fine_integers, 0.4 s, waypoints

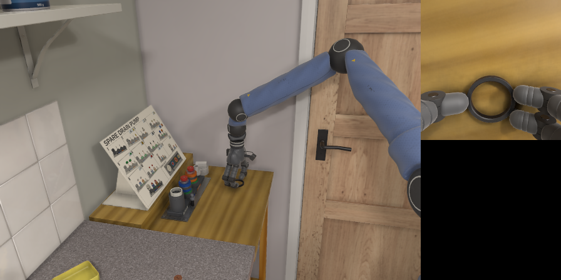R 431 -922 7, 0 0 -100, 66 75 0, 48, tips 0 -37 162, 15 34 160, -15 33 160. Base. Camera 701 365 795, -11 -91 -40, -99 14 -4
43145,-92187,737,10995,29382,-35,4758,0,-3700,16230,1517,3358,15990,-1517,3259,16030,0,0,0

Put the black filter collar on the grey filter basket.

46780,-90067,5503,10991,29374,-6,3131,0,-3200,15930,1517,2819,15908,-1517,2809,15947,7,2,-2
